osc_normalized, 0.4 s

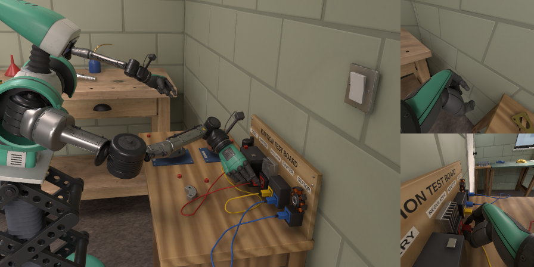R 718 -281 52, 65 -18 -74, -16 -98 9, 2, tips 10 37 122, 15 63 126, 6 45 63, -10 43 55, -22 42 51. L 557 410 143, 61 -36 -70, -50 -86 0, 15, tips 14 -26 124, 15 -68 125, 7 -43 74, -10 -41 66, -22 -39 60. Base. Camera 311 -1246 598, 21 91 -36, 98 -21 3

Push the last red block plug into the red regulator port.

[-0.033, -0.008, 0.024, 0.032, 0.168, 0.057, 1.00, 0.000, 0.000, 0.000, 0.000, 0.000, 0.000, 0.000, 0.000, 0.000, 0.000, 0.000, 0.000, 0.000, 0.000, 0.000, 0.000, 0.000, 0.000, 0.000, 0.000, 0.000, 0.68, 0.000, 0.000, 0.000, 0.000, 0.000, 0.000, 0.000, 0.000, 0.000, 0.000, 0.000, 0.000, 0.000, 0.000, 0.000, 0.000, 0.000, 0.000]
